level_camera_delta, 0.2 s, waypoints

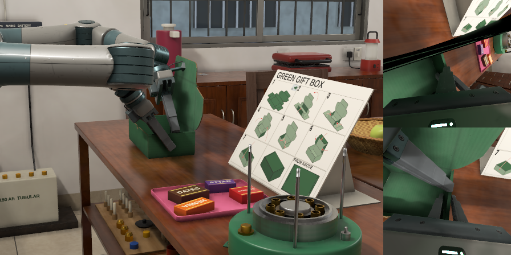R -67 402 1646, 54 82 20, 35 0 -94, 26. L -48 354 1659, 26 78 -56, 14 -61 -78, 0. Camera 439, 0 21 98, 100 0 0

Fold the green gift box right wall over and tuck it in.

R501501500500500500500 L500512501503500501500
